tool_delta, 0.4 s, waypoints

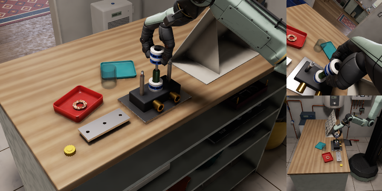R 52 459 771, 0 100 0, -63 -1 78, 37, tips 20 28 148, 31 83 150, 8 83 149, -13 52 67. Camera 628, 1 62 79, 100 -2 0

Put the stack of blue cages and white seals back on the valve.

R501501531501500500485t501511498i499495499m500495499r500500500
